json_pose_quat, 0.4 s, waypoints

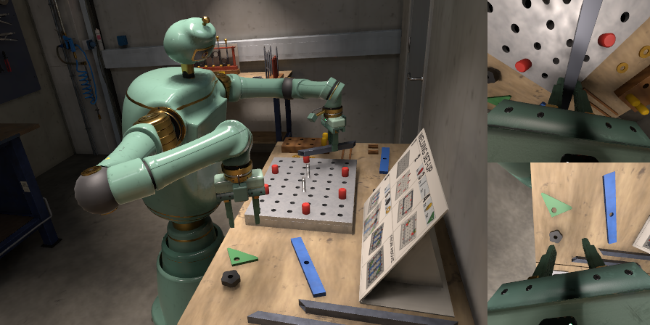R 360 -364 169, 1 0 -100, 93 36 1, 50. L 522 222 111, 1 1 -100, -45 89 0, 20. Base. Camera 625 -1079 674, -30 86 -42, 95 28 -10
{"right": {"position": [0.360, -0.364, 0.169], "rotation": [0.003, 0.568, 0.823, 0.005], "gripper": 0.050}, "left": {"position": [0.522, 0.222, 0.111], "rotation": [0.008, -0.231, 0.973, 0.004], "gripper": 0.020}, "base": [0.000, 0.000, 0.000]}

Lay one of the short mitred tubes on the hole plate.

{"right": {"rotation": [0.004, 0.568, 0.823, 0.005]}, "left": {"position": [0.468, 0.209, 0.097], "rotation": [0.000, 0.001, 1.000, 0.002], "gripper": 0.010}}
